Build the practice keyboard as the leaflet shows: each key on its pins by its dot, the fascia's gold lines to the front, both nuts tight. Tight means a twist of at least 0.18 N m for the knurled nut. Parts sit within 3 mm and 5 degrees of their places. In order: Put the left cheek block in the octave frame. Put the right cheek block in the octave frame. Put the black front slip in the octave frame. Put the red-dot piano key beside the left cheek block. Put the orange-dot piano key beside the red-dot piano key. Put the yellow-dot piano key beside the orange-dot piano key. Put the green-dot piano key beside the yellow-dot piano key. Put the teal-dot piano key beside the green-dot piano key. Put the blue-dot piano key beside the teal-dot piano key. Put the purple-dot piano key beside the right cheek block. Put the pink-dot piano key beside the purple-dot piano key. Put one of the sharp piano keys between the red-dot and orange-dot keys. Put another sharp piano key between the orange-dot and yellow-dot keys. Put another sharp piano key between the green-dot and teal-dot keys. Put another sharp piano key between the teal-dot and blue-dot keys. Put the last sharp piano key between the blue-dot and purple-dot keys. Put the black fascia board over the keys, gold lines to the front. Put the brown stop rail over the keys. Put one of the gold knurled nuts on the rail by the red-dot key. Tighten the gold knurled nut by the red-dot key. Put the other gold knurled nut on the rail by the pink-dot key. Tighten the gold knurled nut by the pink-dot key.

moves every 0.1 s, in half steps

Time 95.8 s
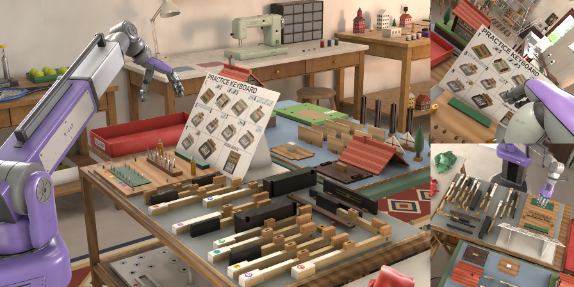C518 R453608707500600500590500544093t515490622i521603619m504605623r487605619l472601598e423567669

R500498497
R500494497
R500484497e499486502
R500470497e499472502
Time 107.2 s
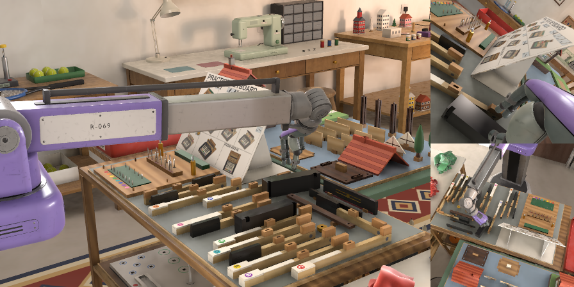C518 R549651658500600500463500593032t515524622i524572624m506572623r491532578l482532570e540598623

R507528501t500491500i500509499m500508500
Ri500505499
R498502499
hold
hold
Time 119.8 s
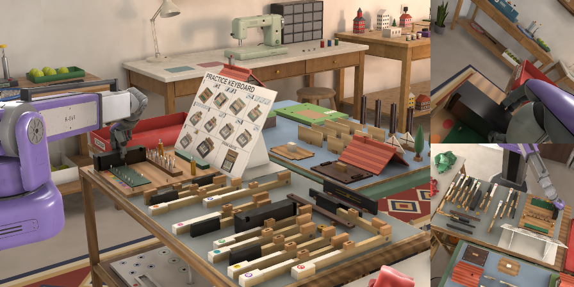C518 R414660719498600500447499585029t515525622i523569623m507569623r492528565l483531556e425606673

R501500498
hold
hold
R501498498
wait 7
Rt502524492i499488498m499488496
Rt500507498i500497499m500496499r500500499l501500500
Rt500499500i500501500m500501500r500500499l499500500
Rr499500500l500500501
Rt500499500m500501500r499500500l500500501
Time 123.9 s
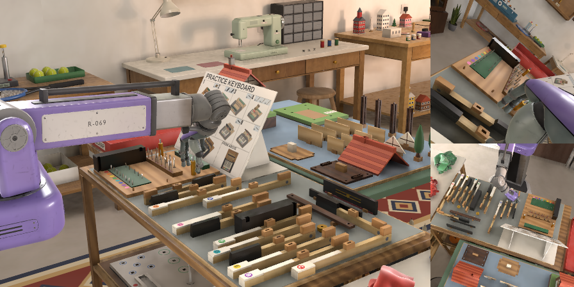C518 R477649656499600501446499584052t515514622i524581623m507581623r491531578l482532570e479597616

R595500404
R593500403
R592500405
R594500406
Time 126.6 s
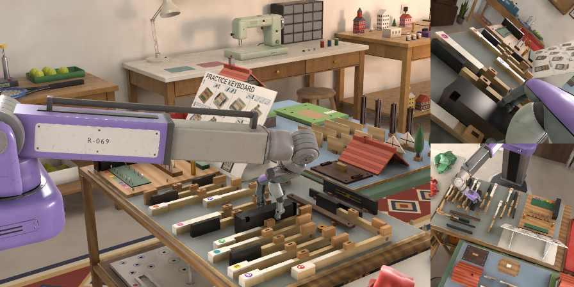C518 R529662604500600500447500585052t515514622i524581623m507581623r491531578l482532570e523608576

hold
Rt500502500i500498500m500497500
Rt500505500i500495500m500494500
Ri500495500
Ri500495500m500494500
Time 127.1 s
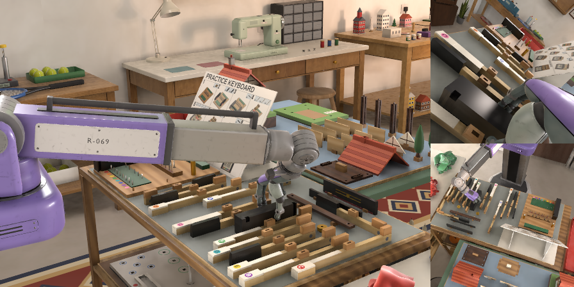C518 R529663604500600500447500585045t515517622i524578623m507577623r491531578l482532570e523608576

Ri500495500m500494500
Rt500501500i500495500m500494500
Rt500502500i500495500m500494500
Rt500504500i500495500m500499499
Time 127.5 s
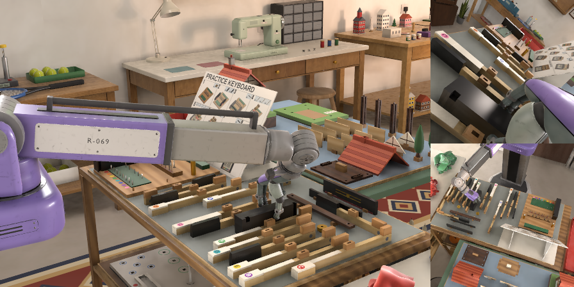C518 R529663604500600500447500585036t515519622i524571623m507570624r491531578l482532570e523608576

Rt500505500i500495500
Rt500502500
Rt501512497i499494499m499491498r500499498l500500499
Rt502525492i498487497m499485496r500499496l501499497
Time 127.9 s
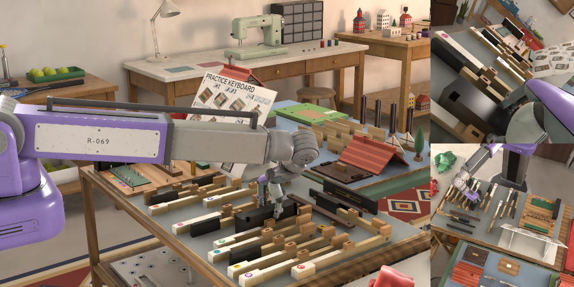C518 R529663604500600500447500585032t515522622i524569623m506569622r491531578l482532570e523608576

Rt504534486i498482495m499481493l501499496
Rr500499496l502499496
R498496499t504535486i498482495m499482493r500499496l502500496
R498482499r500499496l501500496
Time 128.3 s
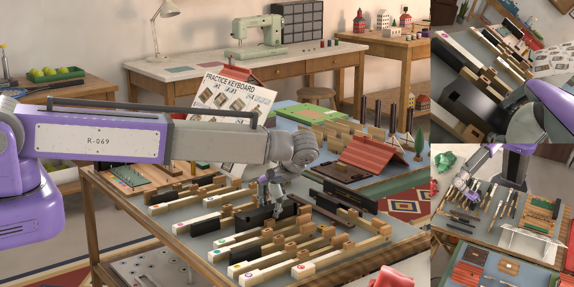C518 R529663604500600500447500585029t515523622i524567623m506567623r492530574l483531565e523608576

R498466499m499481493r500499496l501499496
R498448499r500499496l500499496
R498436499r500499496l500500496
R498440499r500499496
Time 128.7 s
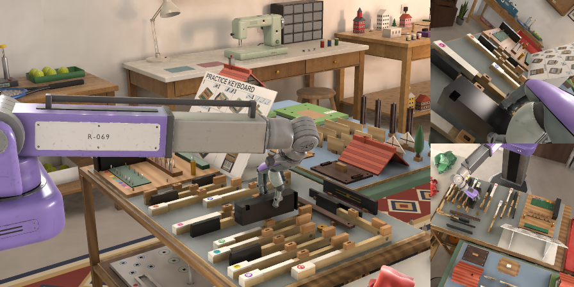C518 R529653604500600500447500585029t515523622i524567623m506567623r492529569l483530559e523600576

R498456499r500499496
R498476499
Rt503535486r500500497l500500499
hold
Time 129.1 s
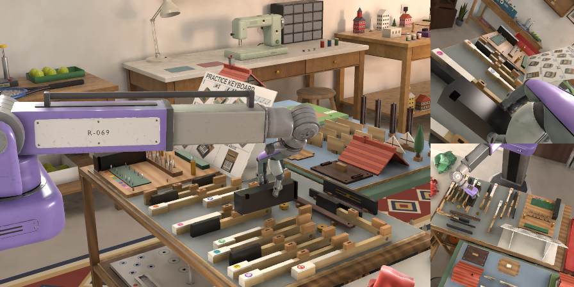C518 R529647604500600500447500585029t515523622i524567623m506567623r492528566l483531557e523595576

hold
R494496508500508500500
R488496518500518500500r500501498
R479496529500530500500
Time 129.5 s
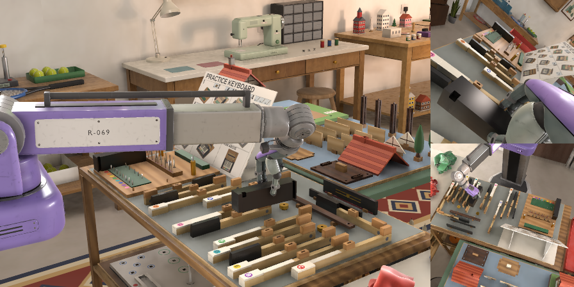C518 R528647606500600500455500589029t515523622i524567623m506567623r492528565l483531557e521595577

R472498539500540500500
R468498546500546500500
R466496549501550498500
R463496550501552498500
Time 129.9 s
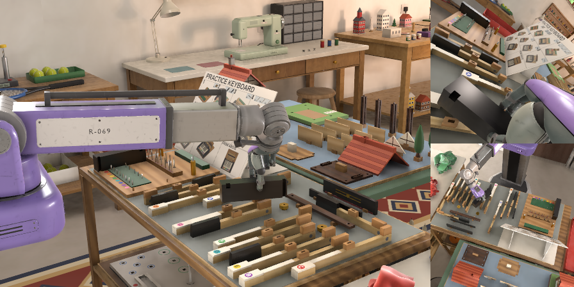C518 R521647617500600500488500599029t515523622i524567623m506567623r492529564l483531556e507595581

R461498548501552498500
R461498548501552498500
R461496548501552498500
R461496546500552500500
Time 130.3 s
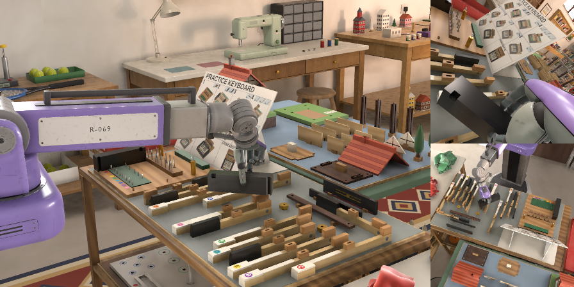C518 R513647627500600500526500597029t515523622i524567623m506567623r492529564l483531556e489595588

R461498546500552500500
R458498546501552498500
R457498545500550497500
R455498543500550500500
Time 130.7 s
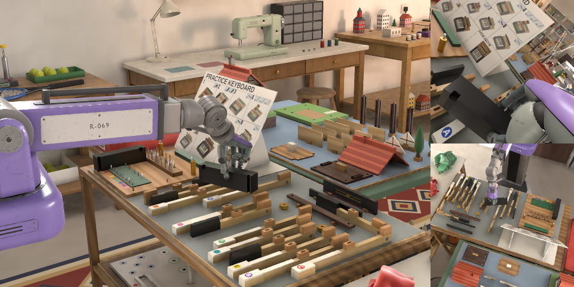C518 R505647637500600499560501580029t515523622i524567623m506567623r492529564l483531556e472594598

R456498542500550500500
R455498541501552498500
R455496541501552498500
R453496539500550500500
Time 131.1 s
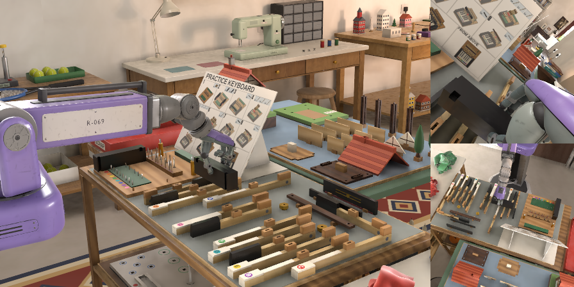C518 R495647646500600500586500552029t515523622i524567623m506567623r492529564l483531556e457594610

R452496538500552500500
R448498536500552500500
R447496534501552498500
R447496531500552500500
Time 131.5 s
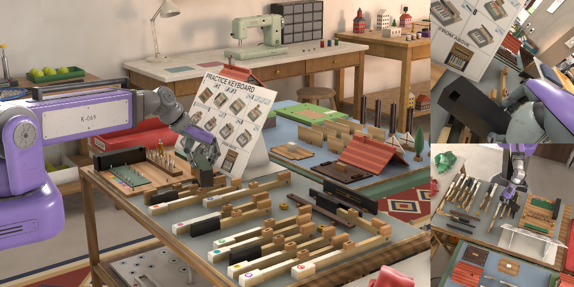C518 R486647653501600500598499521029t515523622i524567623m506567623r492529564l483531556e444594624

R443498529500552500500
R440498526500552500500
R438498522499550502500
R434498521500550503500
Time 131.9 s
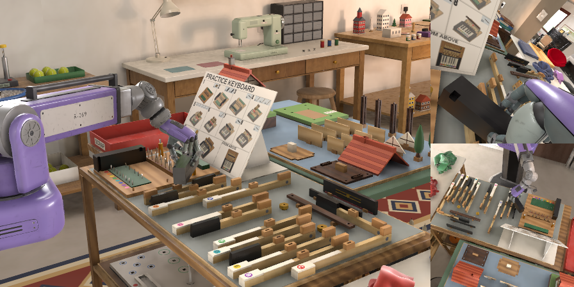C518 R473647659501600499599499483029t515523622i524567623m506567623r492529564l483531556e433595638

R433498520500552503500
R431500519499552502500t502534486m499481491r500500498
R433500520499552502500
R431500519499552504500
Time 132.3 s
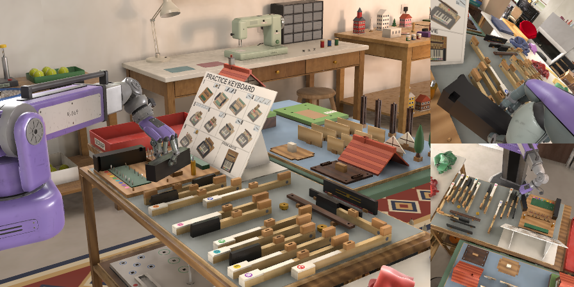C518 R459647664502600499585498447029t515523622i524567623m506567623r492529564l483531556e424595652

R431504519499552504500
R434512519500550503500
R439522518500546503500
R460532512499530504500
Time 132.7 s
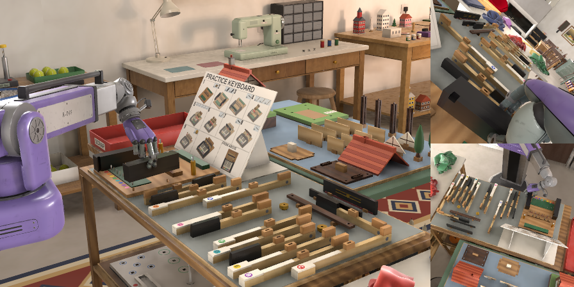C518 R444650668501600499560499420029t515523622i524567623m506567623r492529564l483531556e417597664

R482538503499516504500
R494524498
R498508499
hold
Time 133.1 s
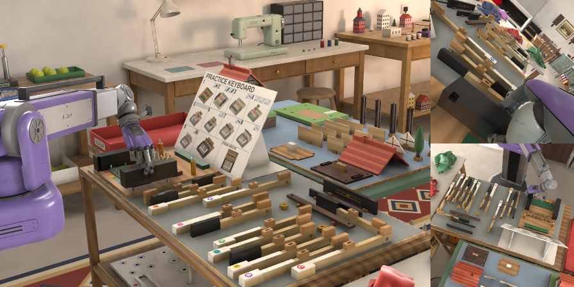C518 R442655669500600499555499416029t515523622i524567623m506567623r492529564l483531556e417602666

hold
hold
R501498496
R501500496503502500500
hold
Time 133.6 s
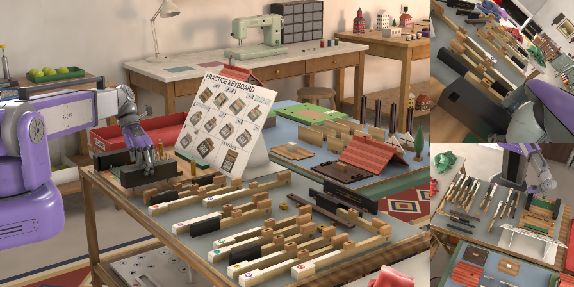C518 R442656669500600500554500416029t515523622i524567623m506567623r492529564l483531556e418602666

R501500498
R501502498
R500506497
R500508497501500498500
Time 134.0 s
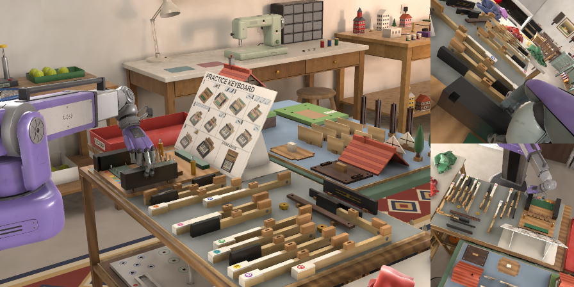C518 R442657669500600500554500416029t515523622i524567623m506567623r492529564l483531556e418603666

R500506497
R501506498
R501508498
R500508497
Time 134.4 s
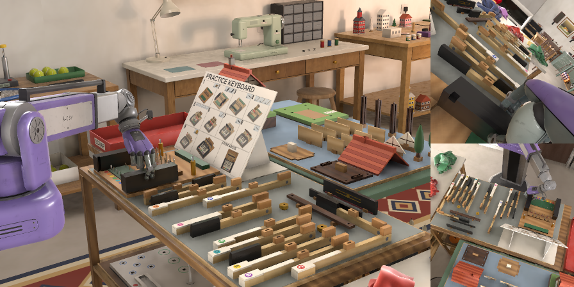C518 R442659669500600500554500416029t515523622i524567623m506567623r492529564l483531556e418605666

R500506497
hold
hold
R501498498
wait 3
Rt502522493i499489497m500488495r500500499
Rt500504499i500498499m500498499r500500499
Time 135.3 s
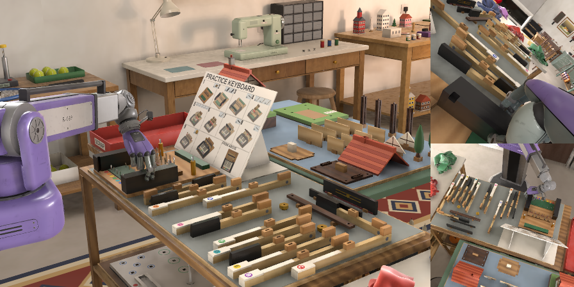C518 R442660669500600500554500416030t515522622i524567623m506567623r492529564l483531556e418605666

Rt500499500i500501500m500501500r499500500
Rr499500500
Rt500499500i500501500m500501500r500500499
Ri500501500r500500499
Rt500497500i500504500m500504500
Rt500495499i500507500m500508500r500501506l500500502
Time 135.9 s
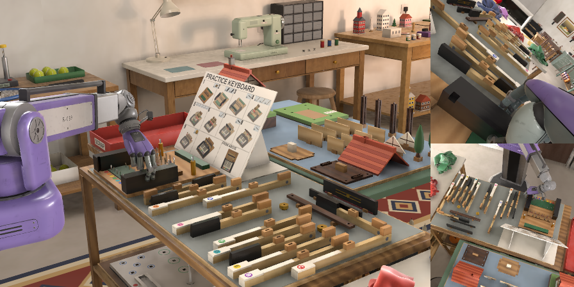C518 R442660669500600500554500416036t515519622i524570623m506570623r492529564l483531556e418605666

Rt500494500i500509500m500510500l500500508
Rt500497500l500500506
Rr499502508l500501509
Rt500501500r499501503l500501504
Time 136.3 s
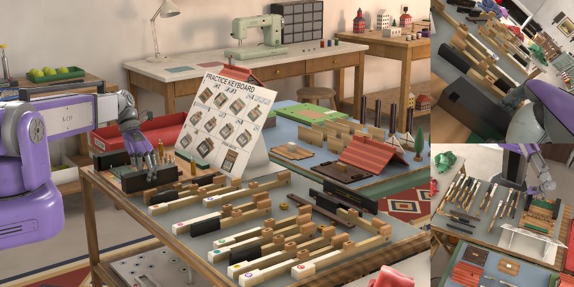C518 R442660669500600500554500416049t514514622i524578623m506579623r492530570l482531562e418605666

R500492497r499501503
R500474497r500501503l500501502
R514460496500496500500t501504500i500497500m500497500r500501504l500501505
R546452488500484500500t501507500i500494500m500493500
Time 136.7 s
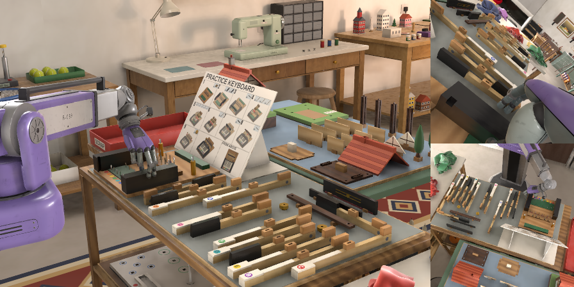C518 R443656668500600500554500416049t514515622i524579623m506580623r491531576l482532567e418601665

R580456480500472500500t500510500i500491500m500490500r500500501
R607472473500462500500t500509500i500489500m500489500
R618488471500458500500t500508500i500496500m500495500
R622496470501456498500t500503500i500496500m500495500
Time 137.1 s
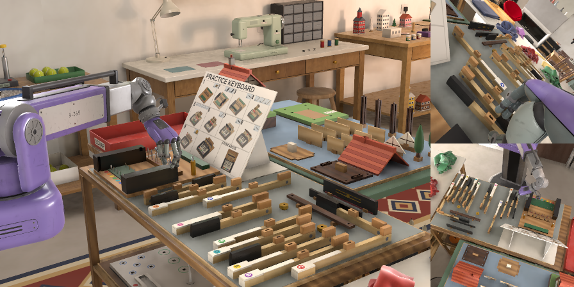C518 R464649664499600500574501433026t515526622i524568623m506568623r491532578l482532570e432596656

R622498470501456498500t500504500i500497500
R625498469500454497500t500505498m500496499
R625500469500454497500t500501500i500499500m500499500
R623500468501456498500t500501500
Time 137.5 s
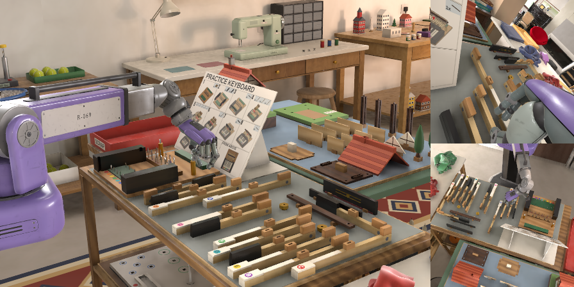C518 R487649659499600499590501457019t515531621i524565623m506565623r491532578l482532570e450596645

R623500468503456497500t500499501
R622498470503456497500
R623498468503456497500
R623498468501456498500i500499500
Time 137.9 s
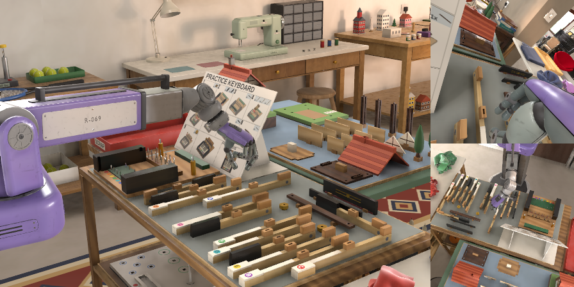C518 R516649652499600500600501492020t515530622i524566623m506565623r491532578l482532570e471596632

R622500470501456498500
R625500469503456497500
R623498468503456497500
R622498467501456498500
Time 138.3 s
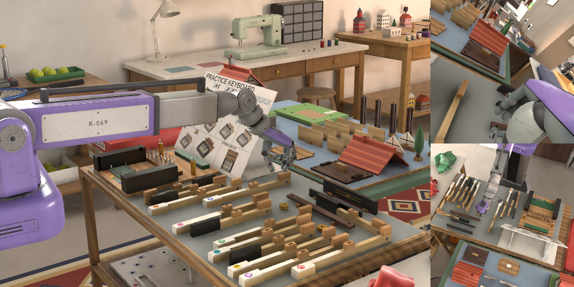C518 R539649647499600499598501521020t515530622i524565623m506565623r491532578l482532570e496596621

R613502470501460498500
R605506474503464497500
R587514478503470497500
R554526484501480498500
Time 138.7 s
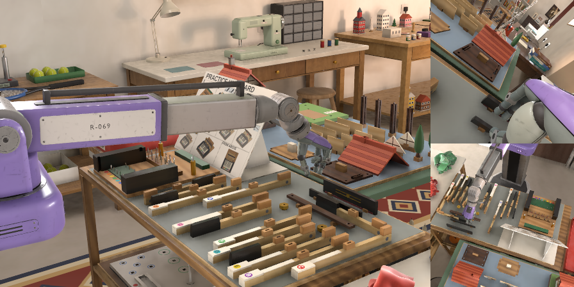C518 R565651641500600499587501549020t515530622i524565623m506565623r491532578l482532570e520598613

R525530492
R505516497501498498500
R500502497
hold
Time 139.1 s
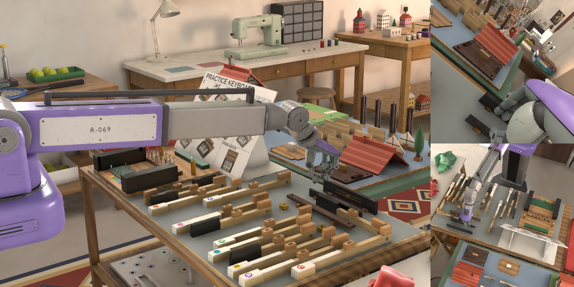C518 R568655640500600500585500553020t515530622i524565623m506565623r491532578l482532570e523602611

hold
R498512499
R498526499
R498538499
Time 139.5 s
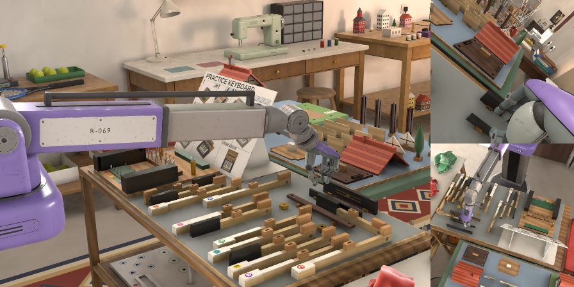C518 R568658640500600500585500553020t515530622i524565623m506565623r491532578l482532570e523604611

R498542499
R501538498
R500530497
R498516499
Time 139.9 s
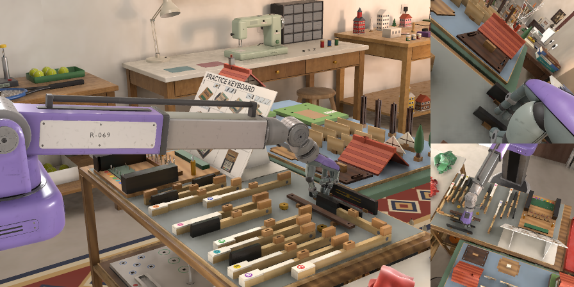C518 R568666640500600500585500553020t515530622i524565623m506565623r491532578l482532570e524612611

R498504499
hold
Rt500503500i500498500m500498500
Rt500506500i500495500m500495500
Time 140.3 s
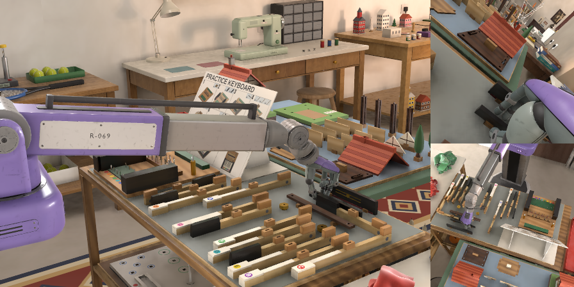C518 R568667640500600500585500553019t515530622i524564623m506565623r491532578l482532570e524612611

Rm500495500
Rt500505500i500495499m500495500
Rt500505500i500495499m500495500
Rt500505500m500495500
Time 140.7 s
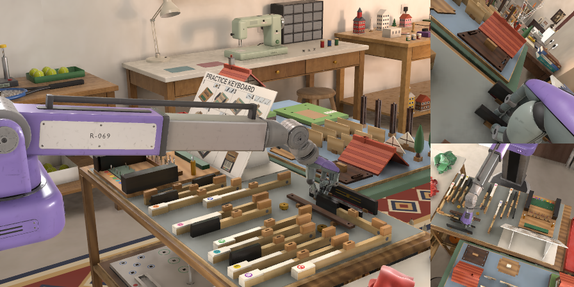C518 R568667640500600500585500553006t515537622i524558622m506558623r491532578l482532570e524612611

Rt500505500i500496499m500495500
Rt500503498i500499500m500498499
Rt501509496i499497499m500497498r500499497l500500499
Rt501514493i498495498m500494496r500499496l501499496
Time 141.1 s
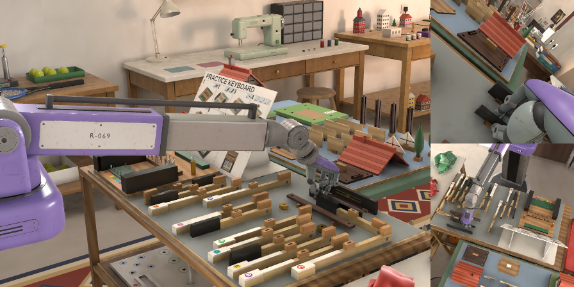C518 R568667640500600500585500553004t515537623i524557622m506557624r491532578l482532570e524612611

Rt501514494i498494498m500493496r500499496l502499496
Rr500499496l502500496
R498494499r500499496l502500496
R498480499r500499496l501499496
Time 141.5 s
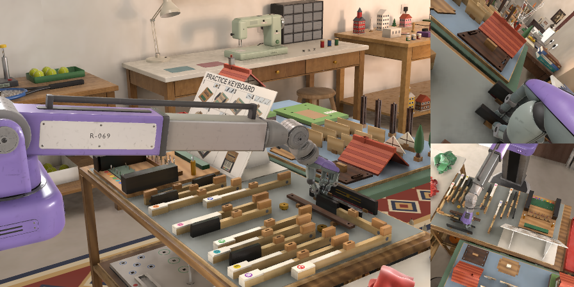C518 R568667640500600500585500553002t515539622i523557621m507556623r492530574l483531564e524612611

R498464499r500499496l501499496
R500448497r500499496l500499496
R500440497
R498444499r500499496l500500498
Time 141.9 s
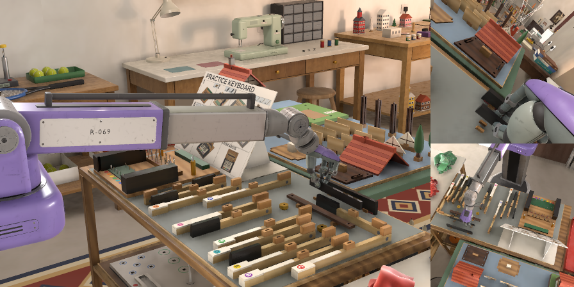C518 R568657640500600500585500553002t515539622i523557622m507556623r492529569l483530559e523604611

R498456499
R498474499r500500496l500501499
hold
hold
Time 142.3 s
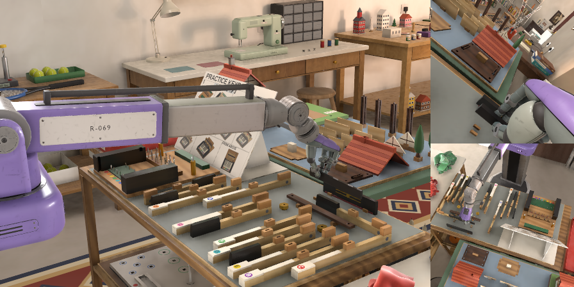C518 R568652640500600500585500553002t515539622i523557622m507556623r492529566l483531557e523599611

R498498496r500500497l501500500
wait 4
R500496497
hold
hold
hold
R486482502
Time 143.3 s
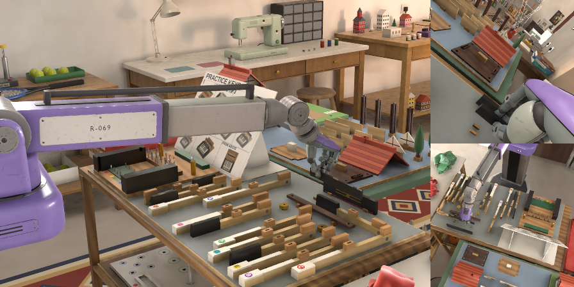C518 R568652640500600500585500553002t515539622i523557622m507556623r492529565l483531557e523599611

R471468507
R442466518
R415472529
R392482536
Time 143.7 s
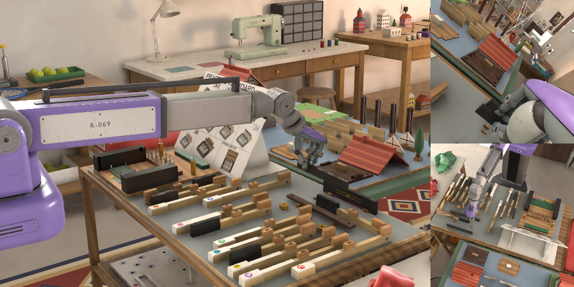C518 R556646644501600500585500553002t515539622i523557622m507556623r492529565l483531557e512594614

R385490538500498500500t502512496m499493497r500500498
R381496540
R381498540500500500500
R381498540
